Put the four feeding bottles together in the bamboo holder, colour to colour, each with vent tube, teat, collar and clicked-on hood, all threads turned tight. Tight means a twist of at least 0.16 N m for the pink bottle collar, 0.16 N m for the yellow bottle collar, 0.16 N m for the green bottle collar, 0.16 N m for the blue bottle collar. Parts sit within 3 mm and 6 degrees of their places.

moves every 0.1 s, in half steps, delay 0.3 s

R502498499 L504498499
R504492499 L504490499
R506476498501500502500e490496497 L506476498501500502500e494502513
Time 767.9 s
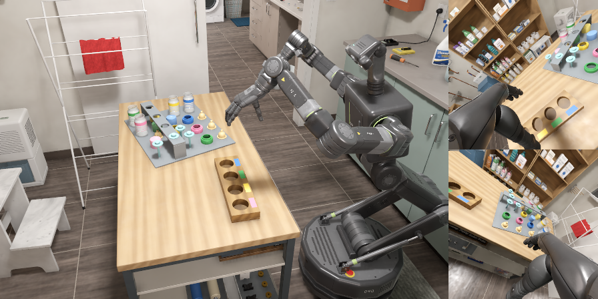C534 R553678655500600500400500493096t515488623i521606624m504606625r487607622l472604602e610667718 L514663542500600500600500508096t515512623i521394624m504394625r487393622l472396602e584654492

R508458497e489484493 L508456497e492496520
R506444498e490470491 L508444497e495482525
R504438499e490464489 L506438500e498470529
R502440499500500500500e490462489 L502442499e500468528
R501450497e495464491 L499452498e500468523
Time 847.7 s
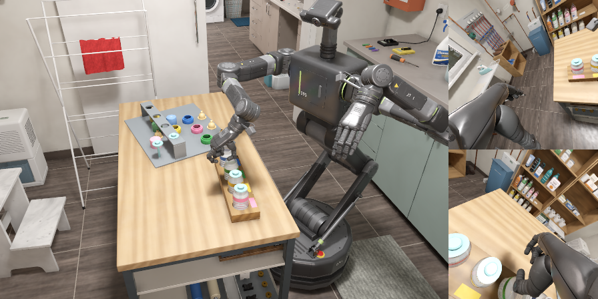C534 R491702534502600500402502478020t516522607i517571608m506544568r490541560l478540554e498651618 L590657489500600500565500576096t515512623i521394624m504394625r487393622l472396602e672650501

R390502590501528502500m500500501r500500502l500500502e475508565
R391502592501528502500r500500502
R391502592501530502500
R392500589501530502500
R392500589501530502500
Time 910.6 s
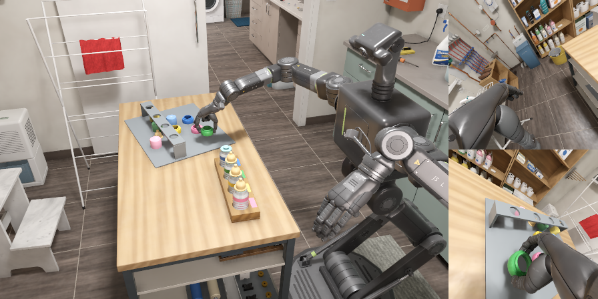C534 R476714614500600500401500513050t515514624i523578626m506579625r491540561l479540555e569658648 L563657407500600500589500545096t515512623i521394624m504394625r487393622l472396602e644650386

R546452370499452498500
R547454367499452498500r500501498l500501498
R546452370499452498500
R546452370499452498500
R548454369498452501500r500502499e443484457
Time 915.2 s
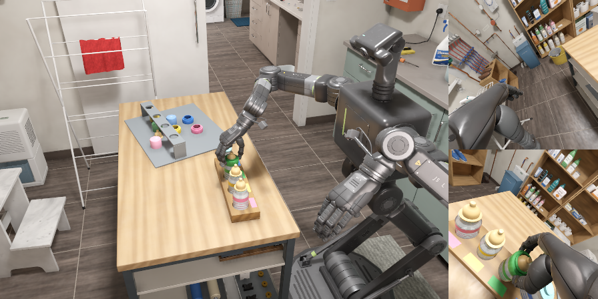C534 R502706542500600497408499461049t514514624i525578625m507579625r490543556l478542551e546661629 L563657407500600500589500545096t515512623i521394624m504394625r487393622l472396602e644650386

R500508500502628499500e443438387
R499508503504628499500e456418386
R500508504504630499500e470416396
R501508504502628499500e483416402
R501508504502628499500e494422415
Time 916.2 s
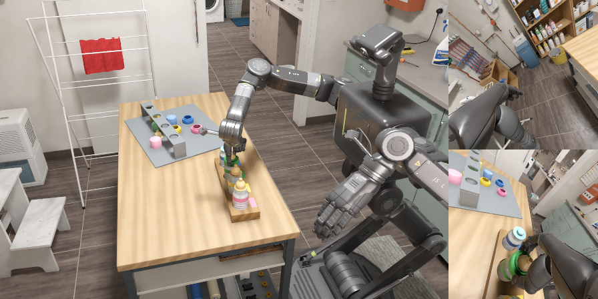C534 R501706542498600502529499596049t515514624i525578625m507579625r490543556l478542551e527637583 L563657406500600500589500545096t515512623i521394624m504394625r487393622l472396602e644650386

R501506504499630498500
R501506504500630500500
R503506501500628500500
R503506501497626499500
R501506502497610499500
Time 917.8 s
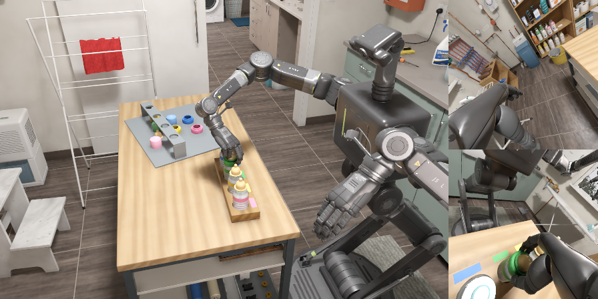C534 R502706542503600501571499430050t516513624i524578625m506579626r490543556l478542551e533638607 L563657407500600500589500545096t515512623i521394624m504394625r487393622l472396602e644650386

R500498500499390503500t500492499i500508500m500508499r500498504l500498504
R500498500500376500500t499492500i499510500m500510500l500499503
R502498499500374500500t499495500i499506500m500506500r500498507l501498506e483494413
R502498499502374499500i499502500m500501500
R501498502502376499500t500501500r500500504l500500503
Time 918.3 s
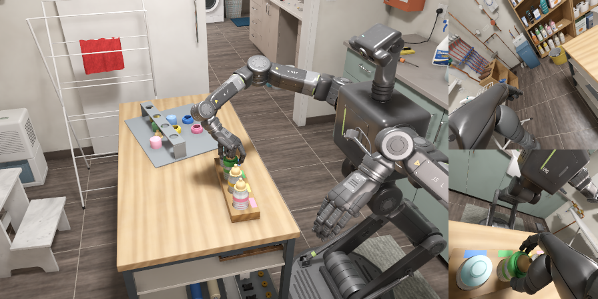C534 R502706542500600500597500474061t516508624i525584625m507585626r490543556l478541551e529640597 L563657407500600500589500545096t515512623i521394624m504394625r487393622l472396602e644650386

R501498504502374499500t500501500r500500502l500500502
R501496504501374502500t500501500r500500502l500500502e505468485
R501496502501374502500r500500502
R501498502500376500500
R501498502500376500500
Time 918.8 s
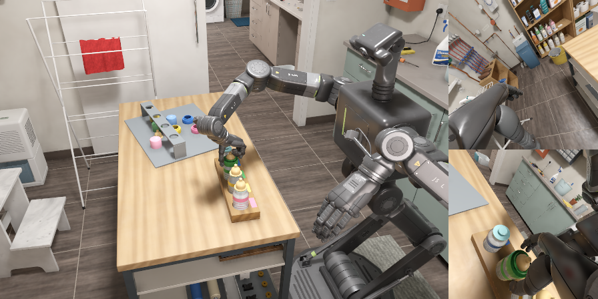C534 R502706542501600500569500573071t515503624i524590626m506590625r490541564l478540558e527637582 L563657406500600500589500545096t515512623i521394624m504394625r487393622l472396602e644649386

R501498504500376500500e517464545
R503498503500376500500
R503498503500376500500
R501498502500376500500
R501498502500376500500e537494599
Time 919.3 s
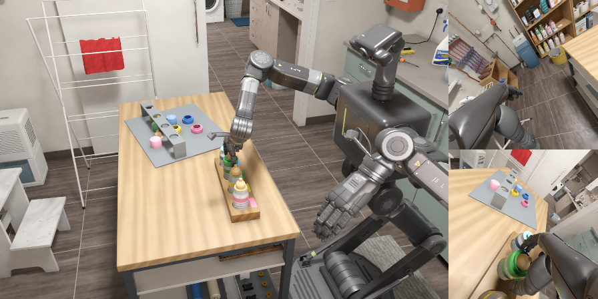C534 R501706542500600500468500595071t515504624i524590626m506590625r490541566l479539559e530629587 L563657407500600500589500545096t515512623i521394624m504394625r487393622l472396602e644650386

R501498502500374500500
R501498502498378501500
R500500504498382501500e553516596
R500500504498392501500
R499498503498406501500
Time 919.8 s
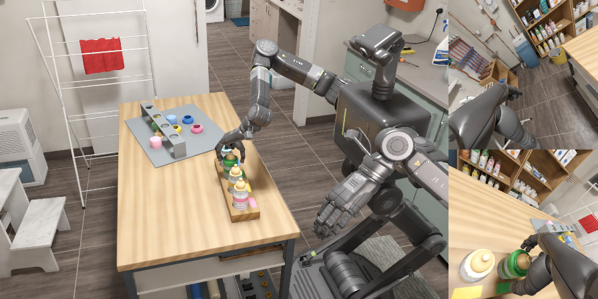C534 R502706542501600501401501517071t515504624i524590626m506590625r490541566l479539559e538626610 L563657407500600500589500545096t515512623i521394624m504394625r487393622l472396602e644650386

R496496501497422499500e520528537
R494496500497448499500
hold
R499500503498494501500
hold
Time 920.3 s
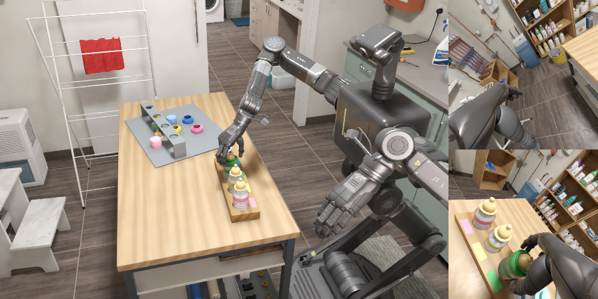C534 R502706542500600501421500439071t515504624i524590626m506590625r490541566l479539559e548630627 L563657407500600500589500545096t515512623i521394624m504394625r487393622l472396602e644650386

hold
Rt500504500i500497500m500497500
Rt500506500i500496500m500495500
Rt500506500i500496500m500495500
Rt500505500i500495500m500495500
Rt500505500i500495500m500495500
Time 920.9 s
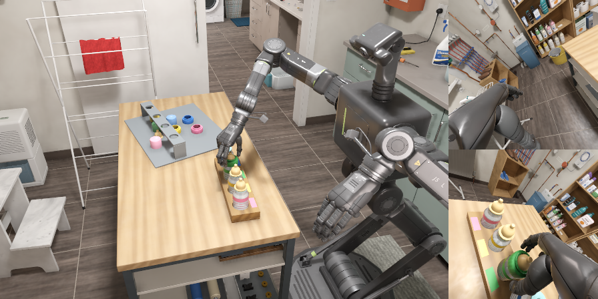C534 R502706542500600500432500426070t515504624i524589626m506589625r490541566l479539559e548632628 L563657407500600500589500545096t515512623i521394624m504394625r487393622l472396602e644650386

Rt500504500i500495500m500495500
Rt500504500i500495500m500495500
Rt500499500i500495500m500500499
Rt499500500i499500500m500499500
Rt501521497i499491499m500490498r500500499l500500499
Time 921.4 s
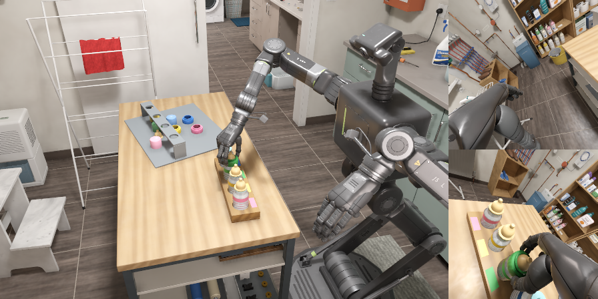C534 R502706542500600500432500426055t515512624i524581626m506582626r490541566l479539559e548632628 L563657407500600500589500545096t515512623i521394624m504394625r487393622l472396602e644650386

Rt503541490i498482497m499481495r500500497l500500497
Rt505551482i498475494m499475492l501500497
R500500500500506500500t505548482i498475494r500500497e499510503
R501504502500526500500t505549481i497472493m500472491r500500497l501501498e494526500
R501508502502552499500l500500498e485534495
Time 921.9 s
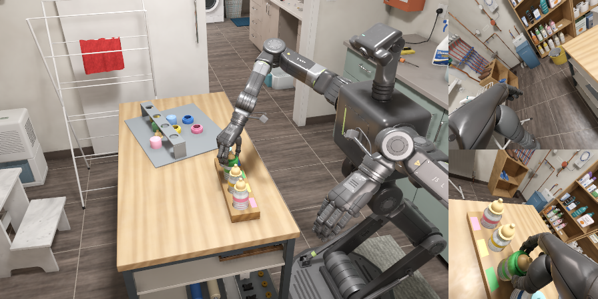C534 R502706542500600500432500427051t515514624i524579626m506581625r490541565l478539558e548632628 L563657407500600500589500545096t515512623i521394624m504394625r487393622l472396602e644650386

R501510502502582499500r500500497l500500498e472546483 Le503498501
R501510502500604500500r500500497l500500498e457538458
R500510504500618500500
R499510503502624499500r499501498l500501498
R501510502501628497500e439490386
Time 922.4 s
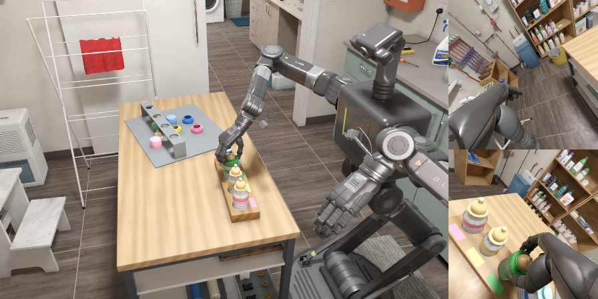C534 R502706542500600500409500459049t516515624i524579625m506581625r490541560l479540554e546637627 L563657407500600500589500545096t515512623i521394624m504394625r487393622l472396602e645649386

R501510504501628497500e448490383
R501510504502628499500t504549481r500501499l500501499e458484387
R503510503503626497500e473470388
R504510505503628497500e484460395
R504510505501628497500r500501499e489480412
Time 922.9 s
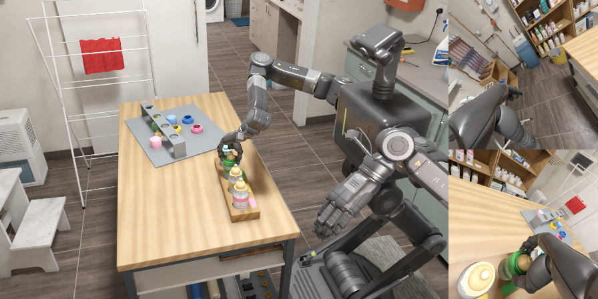C534 R501706542500600499420500559049t516515624i524579625m506580625r490541557l478541552e533638606 L563657406500600500589500545096t515512623i521394624m504394625r487393622l472396602e644650386

R503510503501626497500e492498433
R503510503499628498500e492512450
R503510501499628498500e495522470
R503510501499628498500e493530492
R503510501499626498500
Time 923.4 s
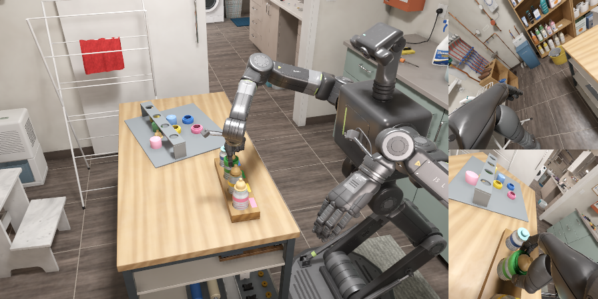C534 R501706542499600500504500600049t516515624i524579625m506580625r490543556l478542551e529632584 L563657406500600500589500545096t515512623i521394624m504394625r487393622l472396602e644649386

R503510501499626498500
R503510503497628499500
R503510501497626499500
R503510501498626501500
R503510501500624500500
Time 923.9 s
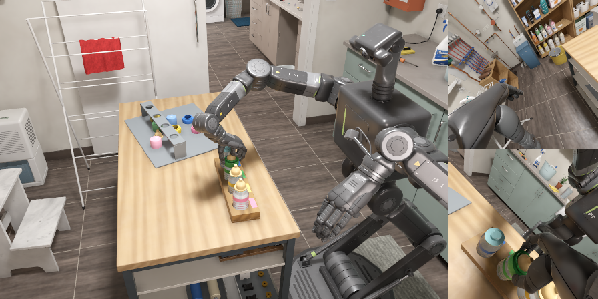C534 R501706542500600501594500534049t516515624i524579625m506580625r490543556l478542551e527637583 L563657407500600500589500545096t515512623i521394624m504394625r487393622l472396602e644650386

R501510502499606498500
R500510500497580499500
R500510500497548499500
hold
hold
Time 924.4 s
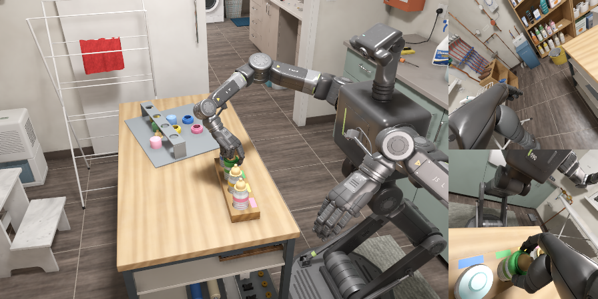C534 R502707542500600501580501440049t516515624i524579625m506580625r490543556l478542551e531639603 L563657407500600500589500545096t515512623i521394624m504394625r487393622l472396602e644650386

hold
R500504500t501529493i499485497m500484496
R500500500t500503500i500499500m500498500
R500498500t500499500i500501500m500501500
R500494500500496500500t500499500i500502500m500502500
R501496502500476500500t500500499i500502500m500502500
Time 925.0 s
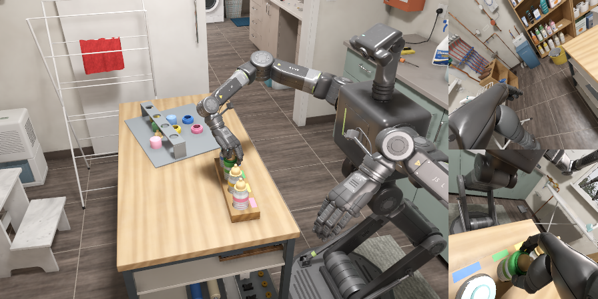C534 R502707542500600500571500430050t516515624i524579625m506580625r490543556l478542551e534638608 L563657407500600500589500545096t515512623i521394624m504394625r487393622l472396602e644650386

R501500502500450500500t500499500i500503500m500502500
R501502502500416500500t500492500i499508500m500508500r500498502l500499502
R500500500500392500500t500488500i499511500m500511500r500499504l500499503
R500500500500378500500t500493500i500507500m500508500l501497504e475502405
R500498500500376500500t500498500i500501500m501502500r500499506l501499505
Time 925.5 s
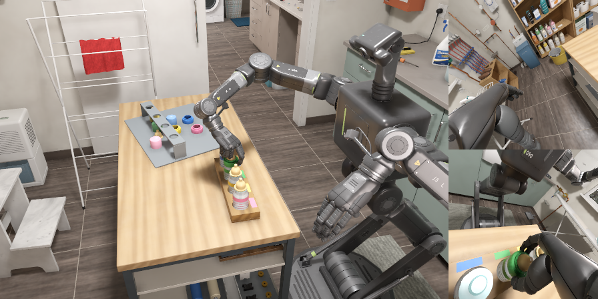C534 R502706542500600500585500447057t515511624i524582625m506583625r490543556l478542551e532639604 L563657407500600500589500545096t515512623i521394624m504394625r487393622l472396602e644650386

R501498502500374500500t500502500m501497500l500500503
R503498501500374500500r500499505l500500503e498480448
R503498503503374501500r500500502
R501496504503374501500r500500502
R501498502501376502500l501500501
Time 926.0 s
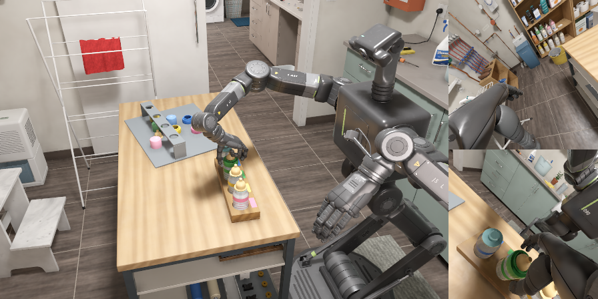C534 R501707542500600499588500547072t515503624i524590626m507591626r490540564l478540557e527639585 L563657406500600500589500545096t515512623i521394624m504394625r487393622l472396602e644650386

R501498502500374500500e511464517
R501498504500376500500
R501498504500376500500
R501498502500376500500e520468559
R501498502500374500500
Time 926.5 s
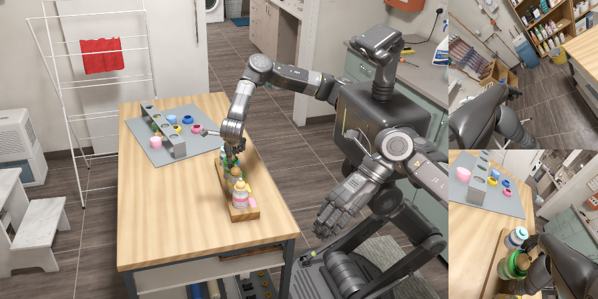C534 R502707542500600500499500600071t515504624i524590626m507590626r490540566l479539559e529632583 L563657407500600500589500545096t515512623i521394624m504394625r487393622l472396602e644650386

R501498502500376500500
R503498501500376500500
R503500501500378500500
R501498502498380501500e548536617
R500500504498388501500
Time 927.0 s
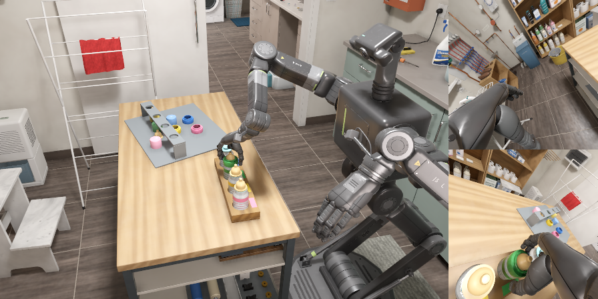C534 R502706542501600500412500547070t515504624i524589626m507589626r490540566l479539559e534625599 L563657407500600500589500545096t515512623i521394624m504394625r487393622l472396602e644650386

R498498505498398501500
R497498503497408499500
R496498501497422499500e525520540
R496498501498442501500
R497500503498468501500
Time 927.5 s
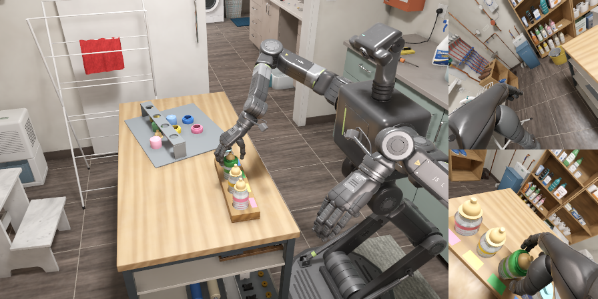C534 R502706542500600501411501454070t515504624i524589626m507589626r490540566l479539559e544631623 L563657407500600500589500545096t515512623i521394624m504394625r487393622l472396602e644650386

hold
hold
hold
Rt500505500i500496500m500496500
Rt500506500m500495500
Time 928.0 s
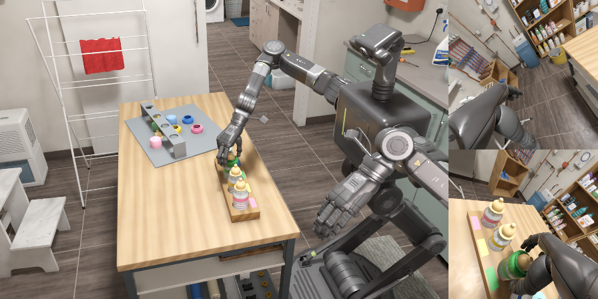C534 R502706542500600500432500426070t515504624i524589626m507589626r490540566l479539559e548634629 L563657407500600500589500545096t515512623i521394624m504394625r487393622l472396602e644650386

Ri500496500m500495500
Rt500505500i500496500m500495500
Rt499505500i500495500m500495500
Rm500495500
Rt500504500i500495500m500499500
Rt500499500i500495500
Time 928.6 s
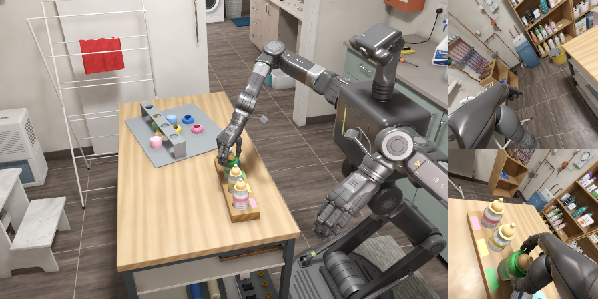C534 R502706542500600500432500427059t516510624i524585626m507584626r490540566l479539559e548634629 L563657407500600500589500545096t515512623i521394624m504394625r487393622l472396602e644650386

Rt500505500i500498500m500497499
Rt502525496i499489499m499487497r500500498l500500499
Rt504544488i498481496m499479494r500500497l500500497
Rt505550482i498475494m499475492
R500500500500508500500r500500497l501500497
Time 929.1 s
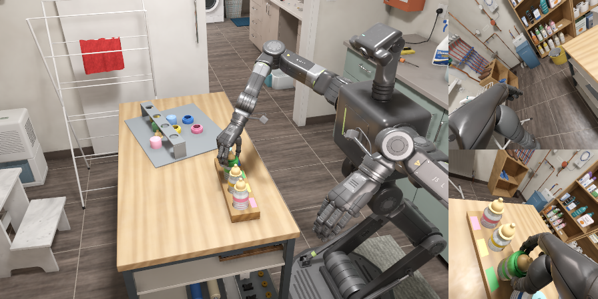C534 R502706542500600500432500427055t515511624i524580626m507581626r490540566l479539559e548634629 L563657407500600500589500545096t515512623i521394624m504394625r487393622l472396602e644650386

R501504502500530500500t505550481i498473494m499473491r500500497l501501498
R503508501500558500500l501501498e485518488
R503510501500586500500r500500497l500500498e469542475
R501510502499606498500e455536453
R499510503499620498500i497473493r500501497l500500498e442516423
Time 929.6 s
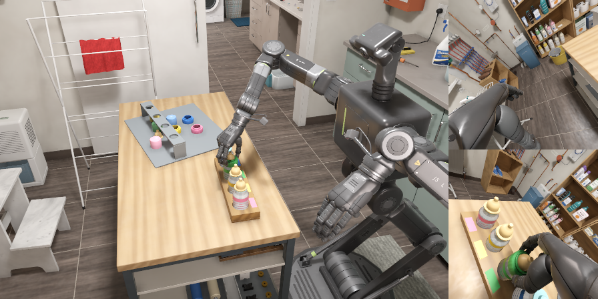C534 R502707542500600500427500432050t515515624i524579625m506580625r490540562l479539555e548634628 L563657407500600500589500545096t515512623i521394624m504394625r487393622l472396602e644650386

R501510502502624499500e437498400
R503510501502626499500e440492386
R503510501502626499500r499501498l500501499e450492382
R503510503501626497500e461492389
R503512503501626497500e474478390 Le500502500
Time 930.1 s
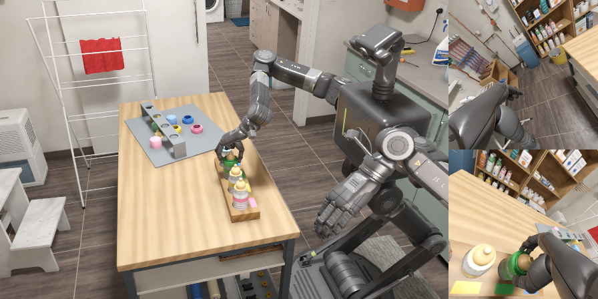C534 R501707542500600499403500525049t514515624i524579625m505580625r490541558l479540552e537638615 L563657407500600500589500545096t515512623i521394624m504394625r487393622l472396602e644650386

R503510503501626497500e484474399
R505512502501626497500r500502499l500501499e491478412
R505516502501626497500e490510438
R504522500499628498500e488536462
R504530500499628496500e489548481
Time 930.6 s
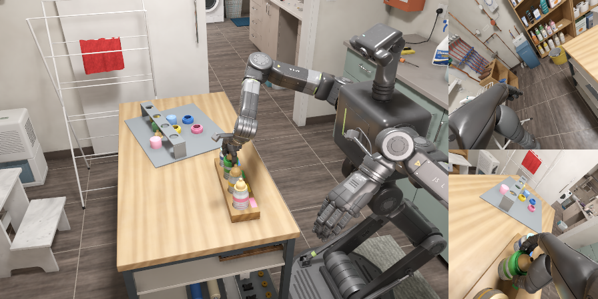C534 R501707542499600500476500597049t514515624i524579625m505580625r490542556l478541551e529633589 L563657406500600500589500545096t515512623i521394624m504394625r487393622l472396602e644650386

R504534500499626496500
R504534500499628496500
R504532499497626499500
R501528497497626499500
R501526497497626499500
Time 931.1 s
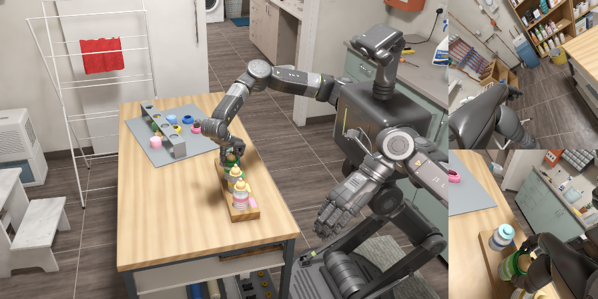C534 R501708543499600501574500567049t517514625i525578625m505579624r490543556l478542551e527637581 L563657407499600500589500545096t515512623i521394624m504394625r487393622l472396602e644650386

R499526498497630499500
R499524498497620499500
R497524499497586499500
R496502500500470500500
hold
